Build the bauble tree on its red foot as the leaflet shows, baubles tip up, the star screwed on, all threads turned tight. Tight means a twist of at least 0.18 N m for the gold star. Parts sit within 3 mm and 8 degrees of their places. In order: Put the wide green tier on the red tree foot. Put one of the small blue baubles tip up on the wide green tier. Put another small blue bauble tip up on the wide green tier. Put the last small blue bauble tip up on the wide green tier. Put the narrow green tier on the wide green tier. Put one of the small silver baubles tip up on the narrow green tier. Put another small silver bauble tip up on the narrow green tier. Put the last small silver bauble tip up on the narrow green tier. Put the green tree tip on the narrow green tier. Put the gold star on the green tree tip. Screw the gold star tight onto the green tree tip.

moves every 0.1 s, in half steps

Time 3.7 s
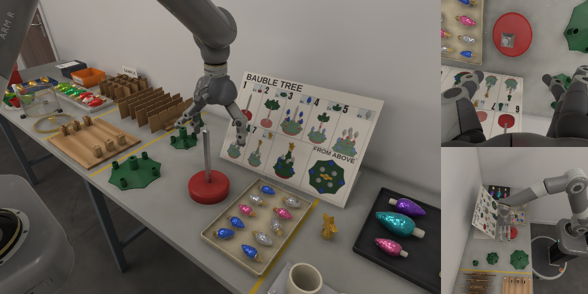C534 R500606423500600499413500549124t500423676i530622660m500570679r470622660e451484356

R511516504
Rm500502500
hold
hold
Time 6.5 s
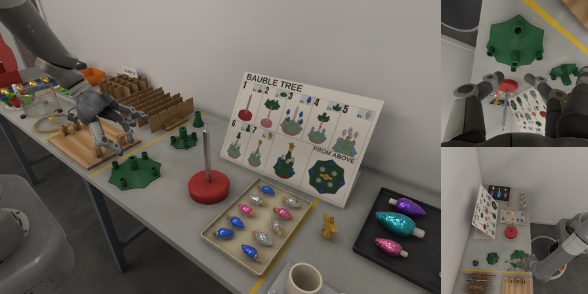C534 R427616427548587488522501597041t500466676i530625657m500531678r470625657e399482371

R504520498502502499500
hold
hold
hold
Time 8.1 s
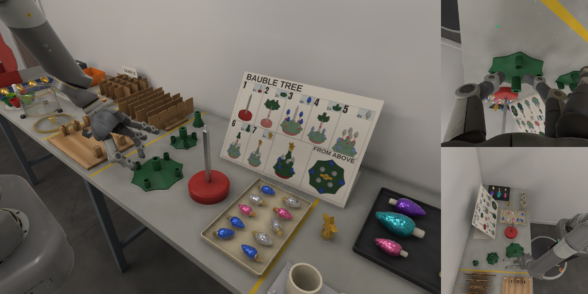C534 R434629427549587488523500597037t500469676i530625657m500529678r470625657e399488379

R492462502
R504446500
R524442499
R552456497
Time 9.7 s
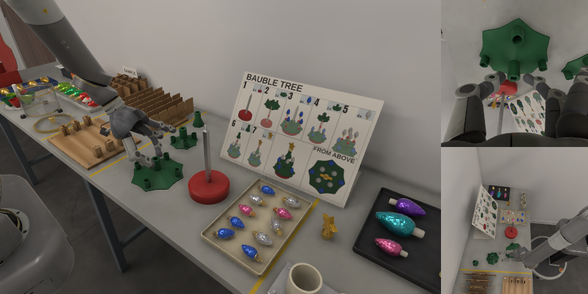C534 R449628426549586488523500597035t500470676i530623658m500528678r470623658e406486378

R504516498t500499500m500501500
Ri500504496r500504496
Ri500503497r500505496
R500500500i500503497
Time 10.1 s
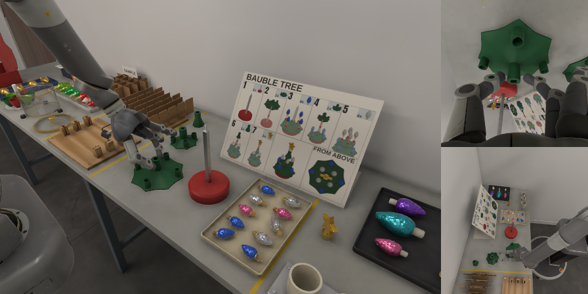C534 R449629426549587488523500597037t500469676i530620661m500529678r470623659e406488379

hold
Rt500504500i500505495m500497500r500501499
Rt500507500m500494500
Rt500503499i500505496m500495499r500499501
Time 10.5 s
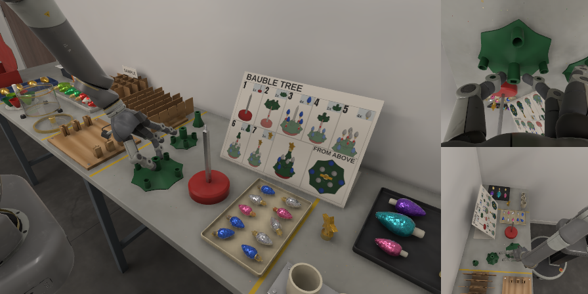C534 R449629426549587488523500597029t500473676i530619662m500525678r470625657e406488379

Rt500502500i500506495m500498500r500500499
Rt500505500m500496500r500500499
Rt500504501m500497501r500501499
Rt500499500m500496500
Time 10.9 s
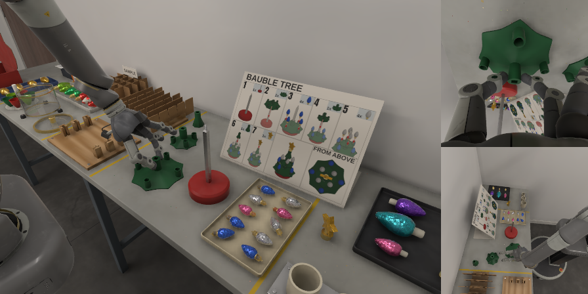C534 R449629426549587489523500597025t500475676i530624657m500523678r470625656e406488379

Rt500503499i500499500m500495498r500499502
Rt500507497i500496504m500488496r500493506
Rt500512496i500493506m500484494
R502496499i500492506r500490508
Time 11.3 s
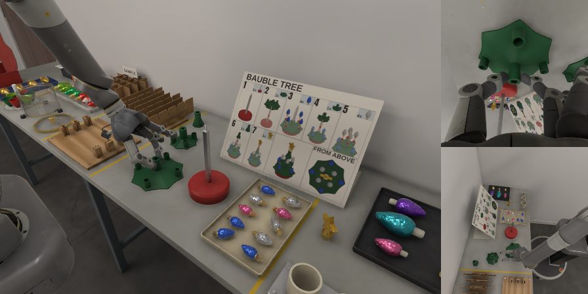C534 R449629426549587488523500597023t500475675i530619662m500521677r470615665e406488379

R502478499503502501500t500512496i500492506m500484494r500494505
R502454499505508502500i500492506r500496503
R507424497513522505500i500492505r500498501
R514400493523536507500i500492505r500498501
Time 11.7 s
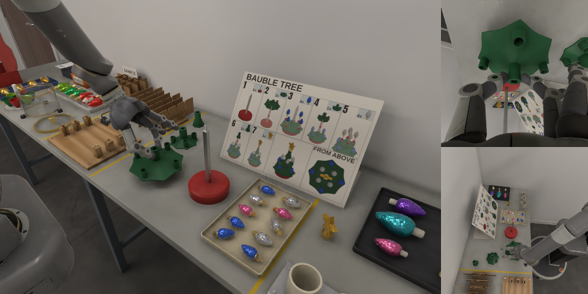C534 R450617425545589490534493594023t500476675i530609669m500522678r470609670e407482372

R521390488527544509500i500492505
R524390486528550511500i500492505r500496503
R527394487528554511500i500493504r500495503
R530398488528558513500r500497502
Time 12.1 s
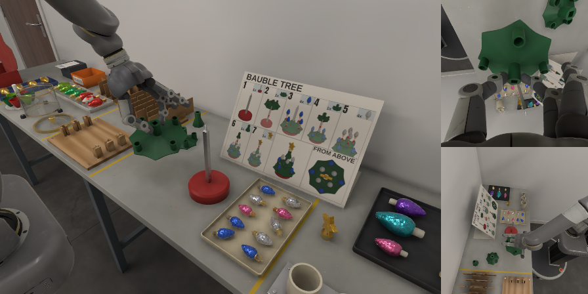C534 R455593423534594495568479570023t500476675i530600674m500522678r470604673e411471351

R531402485528560516500r500501499
R532406484526562516500i500498501
R532412484523564516500
R535418485521566516500
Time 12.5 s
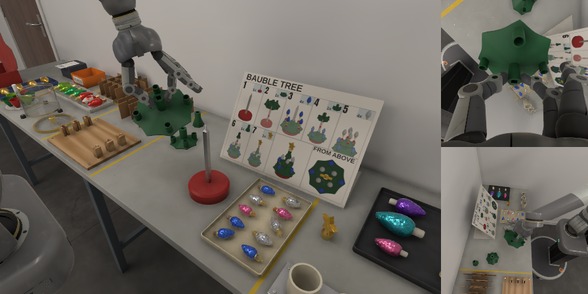C534 R462572419521598500595479525023t500476675i530598675m500522678r470602674e413467336

R537426484520566519500
R538432482519568522500
R536440483516570523500
R536446483511570523500
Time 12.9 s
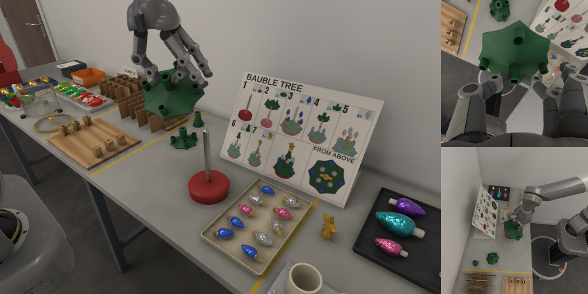C534 R469559416508599506597494477023t500476675i530598675m500522678r470602674e415466329

R536456483510570524500
R536464483509570527500
R536472483507570528500
R538480482502570528500
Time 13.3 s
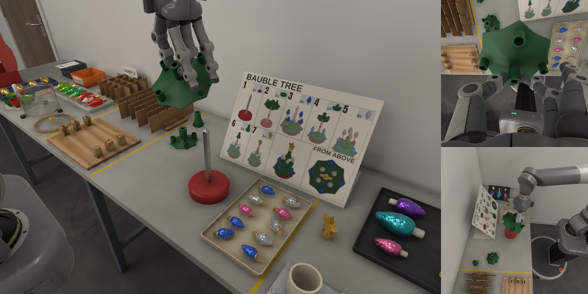C534 R477550412491599513564516425023t500476675i530598675m500522678r470602674e417466330

R536490483499570530500
R536500483497570530500
R536510483495568531500
R536518483493566532500e527514542
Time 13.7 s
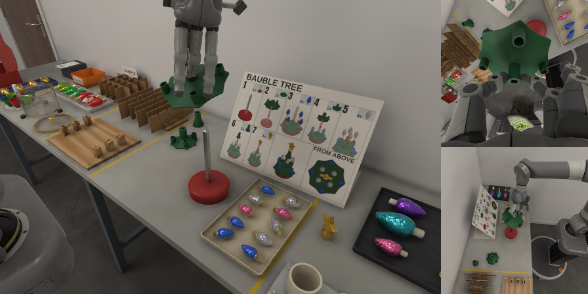C534 R484550409478596519518523404022t500476675i530598675m500522678r470602674e423468336

R534532483490566534500
R532544484486566536500
R531558485485562534500
R527568487486554531500
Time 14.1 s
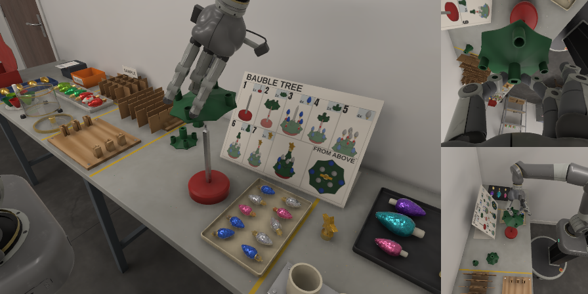C534 R491560405463590524465511407022t500476675i530598675m500522678r470602674e430472347

R515564490489538523500
R506552495493522512500
R501528497
R499508498500502500500
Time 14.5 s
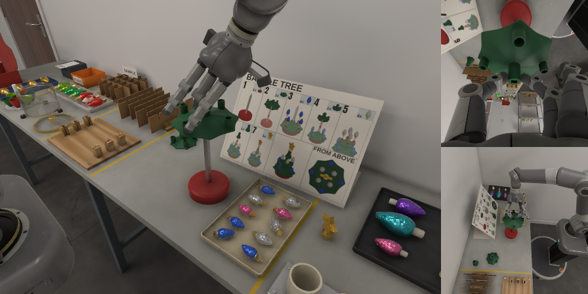C534 R493571404458587527446500416022t500476675i530598675m500522678r470602674e436476354

hold
hold
R501506502498498501500
R502514504496496502500
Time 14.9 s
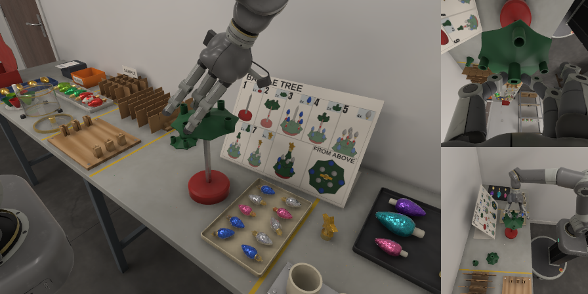C534 R493572404457587526447499415022t500476675i530598675m500522678r470602674e436476354

R504520503
R500522500
R499522498
R500524500
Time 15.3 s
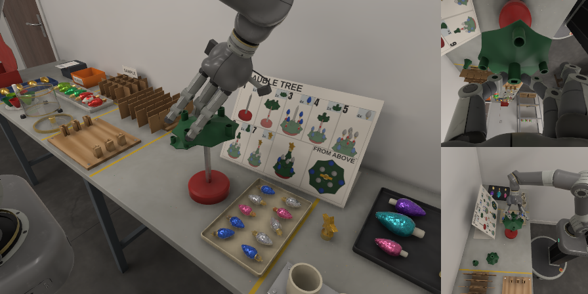C534 R493577404457587525447498415022t500476675i530598675m500522678r470602674e438478357

R500526500
R500528500
R500536500
R500548500
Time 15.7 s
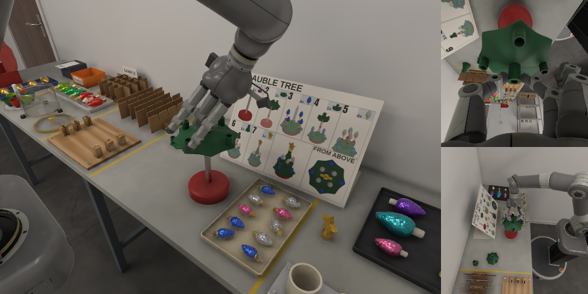C534 R493583404457587525447498415023t500476675i530598675m500522678r470602674e439480359

R500558500
R500564500
R500570500
R500574500
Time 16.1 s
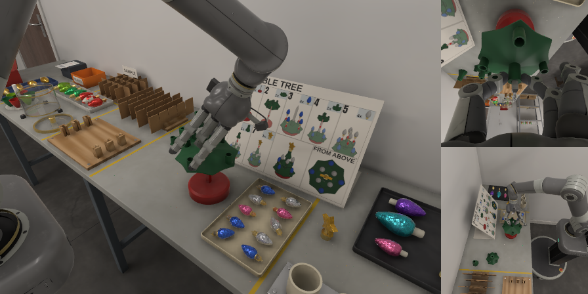C534 R493600405456586525448498415022t500476675i530598675m500522678r470602674e443485364

R500578500
R500578500
R500568500
R500554500
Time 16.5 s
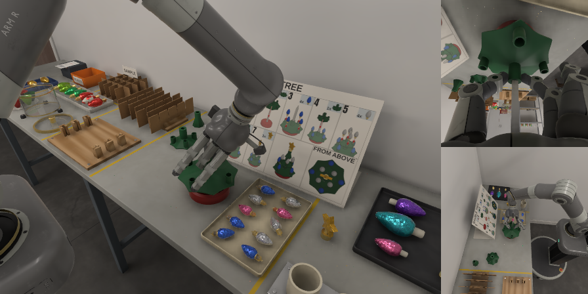C534 R493616405456586525448498415022t500476675i530598675m500522678r470602674e449492371

R502540499
R502530499
R500516500
hold
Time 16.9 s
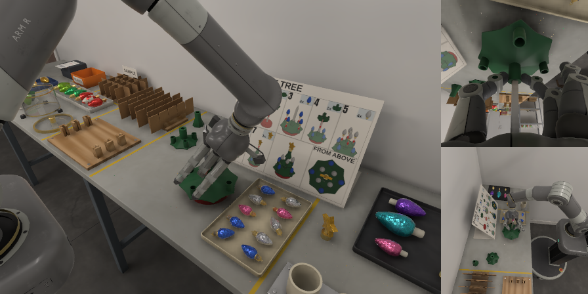C534 R493621404457587525447498415022t500476675i530598675m500522678r470602674e451496373

hold
Rt500505498m500491497r500503498
R500502500t500501500m500499500r500501500
R500500500t500498500m500501500
R502496499t500497500m500502500
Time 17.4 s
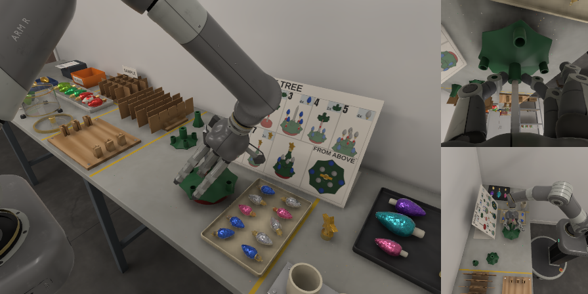C534 R494621404457587525447498415026t500475675i530598675m500524678r470602674e451495373

R506482495t500496500m500503500r500500501
R513462489i500502499m500503500
R523442478496500495500t500497500i500511494m500503500r500509494
R532434465491500491500i500516490
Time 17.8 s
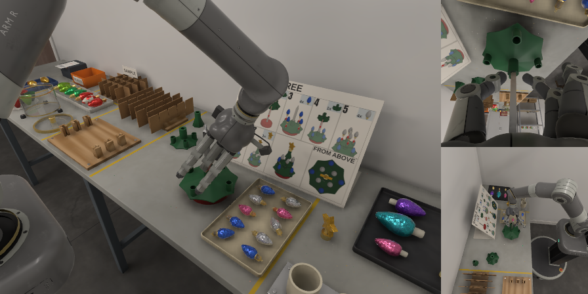C534 R497614402458588524447498415032t500472675i530601674m500527678r470604673e449492370

R537442440487502482500t500498500i500519487r500515489
R543462415480504472500i500514490m500501500r500511492
R541482405475504467500i500511492
R539498401473504467500i500506495r500511490
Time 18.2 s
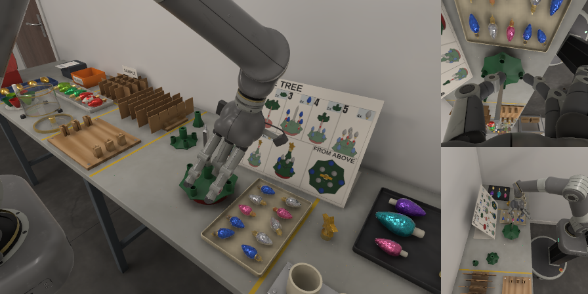C534 R506605385476596512445497417035t500470676i530621660m500528678r470615665e441484364

R538514399473504467500i500503497r500509492
R536526400475504466500r500509492
R533538404475504466500i500502498r500508493
R530550410475504466500i500504496r500505496
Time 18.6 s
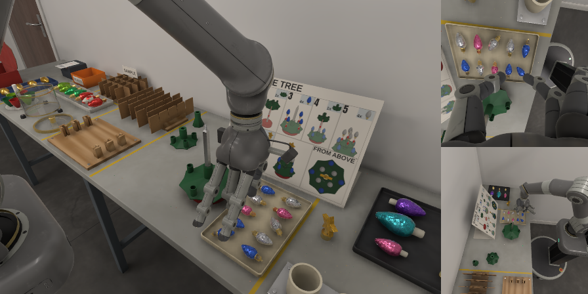C534 R516611360504600493440496420035t500470676i530622660m500528678r470624658e435482365

R523562424478504468500
R518568440481504474500
R510562466488502484500
R503550488494500492500
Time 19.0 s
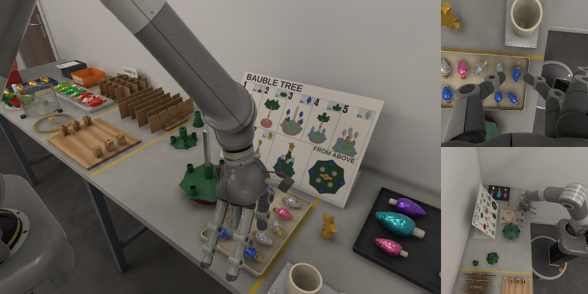C534 R519625349519596482438497421035t500470676i530622660m500528678r470625657e437488373

R500528496
hold
hold
R496518502499510498500t500503500i500503497m500497500
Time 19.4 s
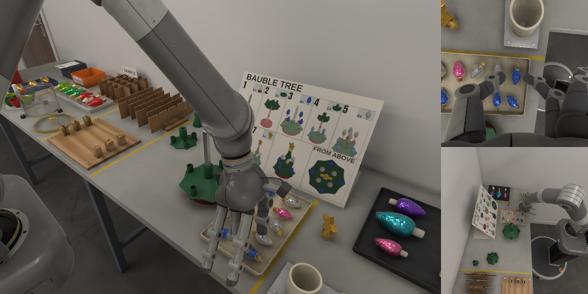C534 R519627349520596481438497422035t500470676i530622660m500528678r470625657e438490374

R495534503499518498500i500502498m500495499r500499501
R496538502500512500500i500503497m500497500r500500499
R500534500t500503500i500503497m500495499r500499501
R501524497t500499500i500504496m500501500r500501499
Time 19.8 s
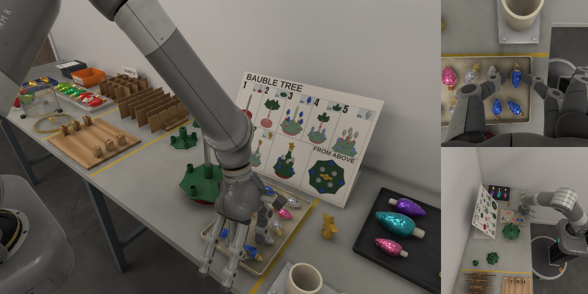C534 R519635349519596479432497427027t500473675i530620661m500523677r470625657e441495379

R500516500t500500501i500503497
Rm500502501
Ri500503497r500502498
Ri500503497
Ri500503497
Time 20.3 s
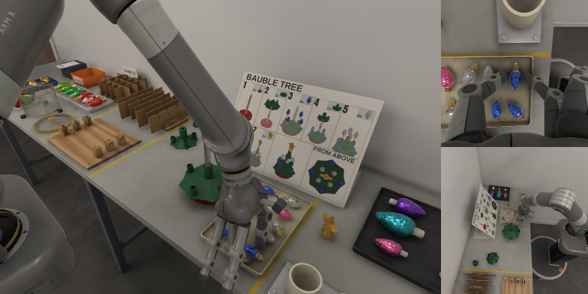C534 R519637349519596479432498427030t500473676i530618663m500526678r470623659e443496379

Rt500505500i500506494m500495500r500502498
Rt500506500
Ri500507494m500494500
Rt500504498i500505495m500495498r500502498
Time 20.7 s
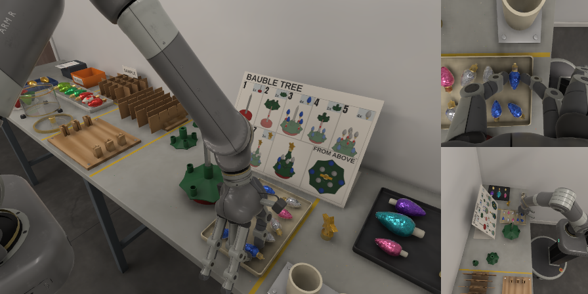C534 R519637349519596479432498427022t500477677i530621660m500522679r470622660e443496379

R500498500t500505498i500500499m500492497r500498502
R500480500i500495504r500495504
R498458501503502501500t500506499i500495504m500492498r500493505
R490436507516508501500i500497502r500494504
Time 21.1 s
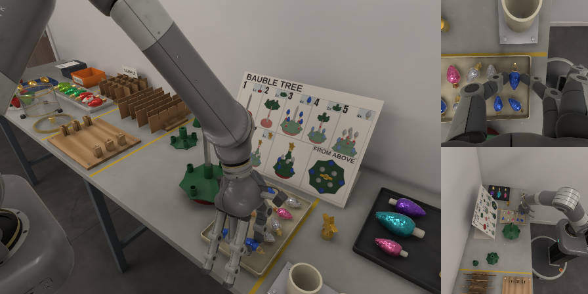C534 R518630350518597482431499428020t500478676i530613667m500521678r470612667e440493378

R481424516530514503500t500506498i500498501r500497502
R469430528545518505500t500505498
R458442538553522508500e485430383
R455452544557524512500
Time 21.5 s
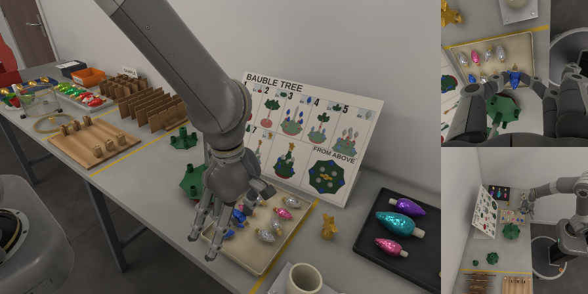C534 R512617356514599508422516439020t500478676i530606671m500521678r470608671e435477356

R450462549562526517500
R448470549562526519500
R447476552561524521500
R447484555563522525500
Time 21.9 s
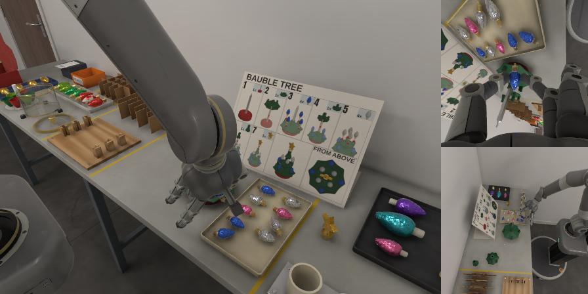C534 R498609370506584554408526470020t500478676i530606672m500521678r470607671e436471339

R447490557563520529500
R450500553562518532500
R450510553562516532500
R457522545555512531500i500505497r500503498
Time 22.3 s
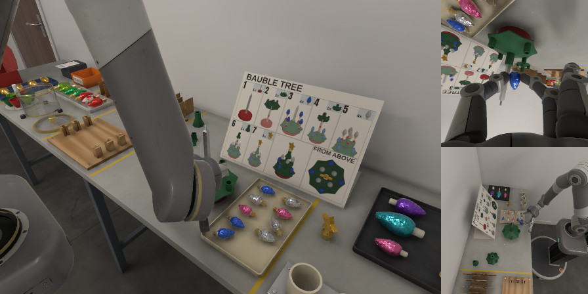C534 R487609382500553585401512492020t500478676i530606672m500521678r470607671e452479342

R466534536549508527500
R474540528540506523500
R485546516526504516500
R492540506513502509500
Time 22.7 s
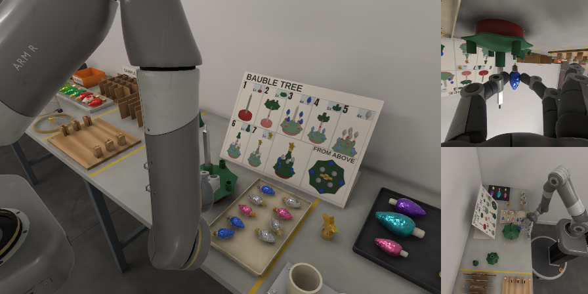C534 R483617387497531595400499497020t500478676i530609669m500521678r470608670e477498343

R496520500506500504500
hold
hold
hold
R502502499
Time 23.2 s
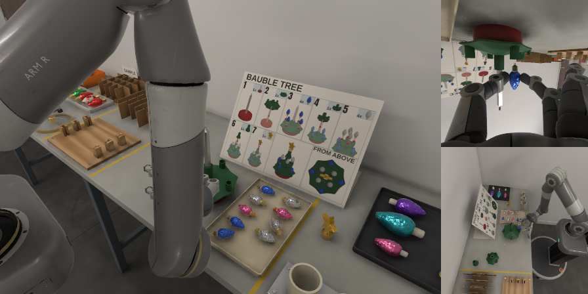C534 R482618387497529596400498497020t500478676i530609669m500521678r470608670e481502342

R502504499
R501508497498500501500
R501512497
R502518499
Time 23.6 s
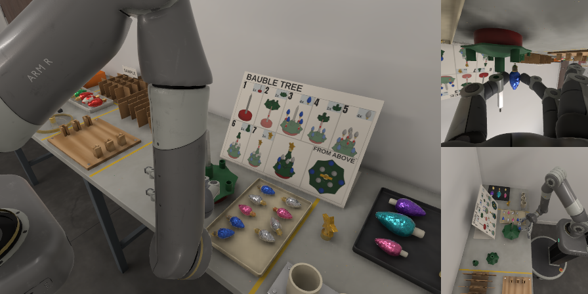C534 R483620387497530595400498497020t500478676i530609669m500521678r470608670e482503343

R502524499499500503500
R503520501492500506500
R504510503486500509500
R502504504490500507500
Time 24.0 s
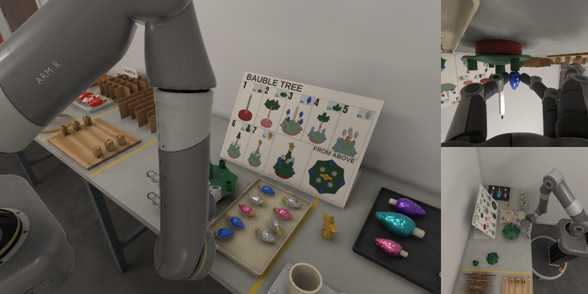C534 R483624387495535594400494497020t500478676i530609669m500521678r470608670e482504346

hold
hold
hold
hold
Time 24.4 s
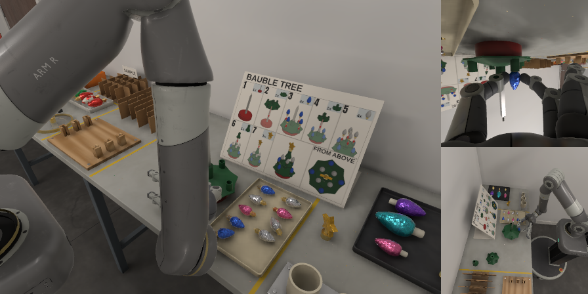C534 R483624387495536593400492497020t500478676i530609669m500521678r470608670e481504347

hold
Rt500502499m500496498r500501499
Rt500499500i500501500m500499500r500501500
Rt500499500m500502500r500501500
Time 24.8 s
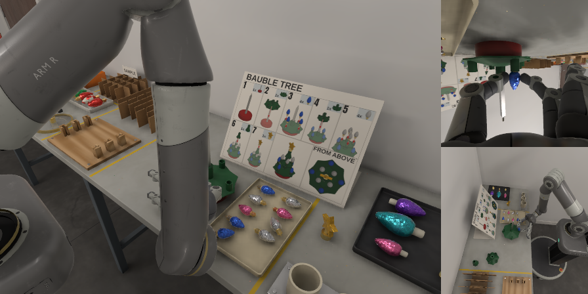C534 R483624387495536593400492497022t500477676i530609669m500522678r470607671e481504347

Rt500497500m500503500
Rt500496500i500500501m500504500
Rt500493500i500504497m500506500r500504497
Ri500508494r500511492
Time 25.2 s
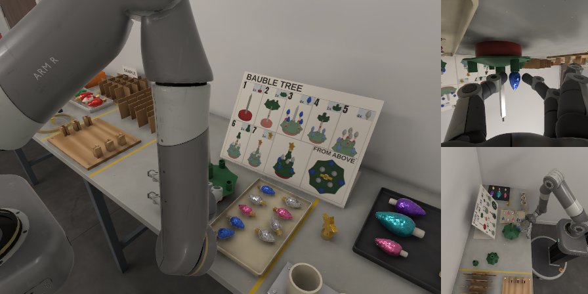C534 R483624387495536593400492497032t500472676i530609670m500527678r470609670e481504347

Ri500508494
Ri500513489r500506495
Ri500509492r500505496
Ri500507494r500505496
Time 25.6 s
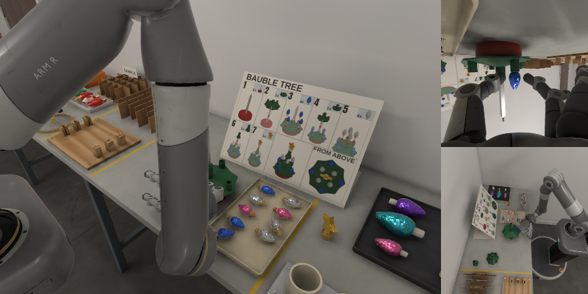C534 R483624387495536593400492497036t500469676i530621660m500529678r470615665e481504347

Ri500504497
R498490492r500505496
R499476480r500505496
R501466479488494493500
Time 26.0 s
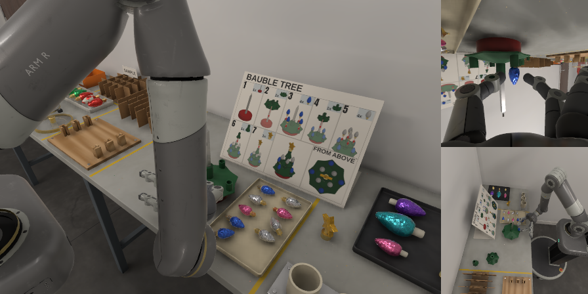C534 R483621384495537593400493497036t500469676i530625657m500529678r470623659e480502345

R502464490471482481500
R502466504458470474500
R504470509453462472500
R508472512451458473500
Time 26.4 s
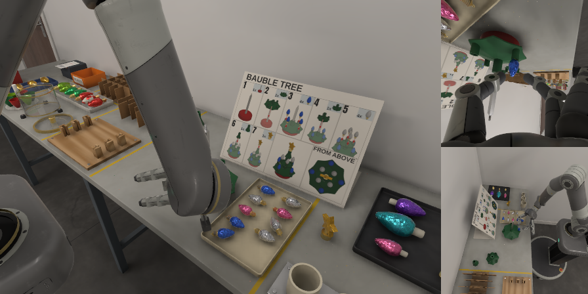C534 R484615384484565574404508473036t500469676i530625657m500529678r470624657e456483350

R508474516452454474500
R507478519454450478500
R509484518456448483500
R508494516462454490500
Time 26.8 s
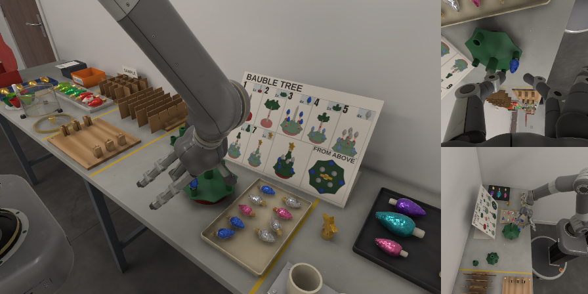C534 R485611387474587541422506437036t500469676i530625657m500529678r470625657e438476352

R502508514473466495500
R499514512484480499500
R500510504493490499500
hold
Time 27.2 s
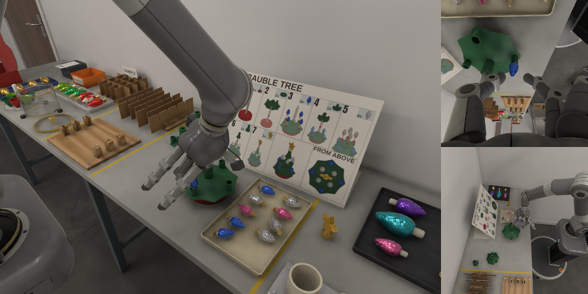C534 R485613388471592527432500427036t500469676i530625657m500529678r470625657e437479358

R498500501500500500500
hold
R498506501t500501499m500498499
R496520502t500504499i500498501m500493498r500497502
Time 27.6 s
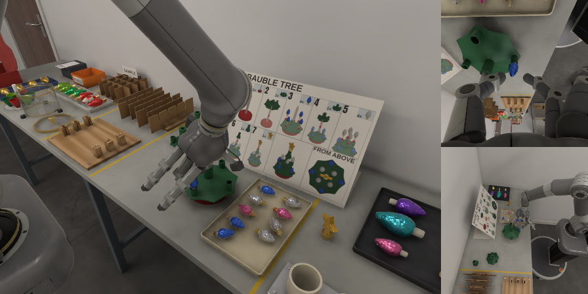C534 R484614388471591528432500427035t500470676i530624657m500528678r470624657e437479359

R495534504t500501500i500500499m500499500r500500499
R494538505t500503499i500499501m500496499r500499501
R495532504t500501501i500502498m500500501r500502498
R496522502t500501500i500500501m500498500r500501500
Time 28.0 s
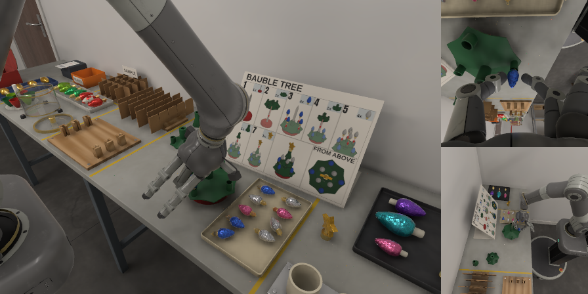C534 R483621389470591528432500427029t500472675i530625657m500524677r470624658e441482363

R498512501i500499500m500501501r500501499
Ri500502498
hold
R500500500
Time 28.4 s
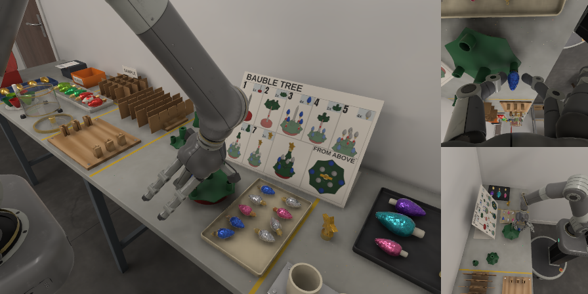C534 R483623390471591528432500427029t500472676i530625657m500525678r470624657e441483364

hold
Rt500504500m500495500
hold
Rt500504501m500495500
